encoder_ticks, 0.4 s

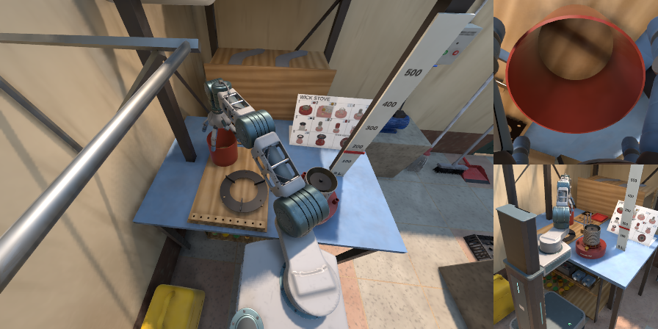R joints -17 -22 57 42 1 76 -42, 654 384 181, 7 5 -100, 20 98 6, 160, tips 0 -99 154, 99 0 154, 0 99 154, -98 0 155. Torso joints 589. Base. Head 7 53. Camera 14 172 793, 60 7 -79, 12 -99 0
1860,1803,2702,2520,2064,2916,1572,160,0,-99,154,99,0,154,0,99,154,-98,0,155,589,0,0,2048,2127,2647

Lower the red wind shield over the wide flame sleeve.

1875,1782,2700,2551,2072,2882,1564,160,0,-99,154,99,0,154,0,99,154,-99,0,155,589,0,0,2048,2127,2647
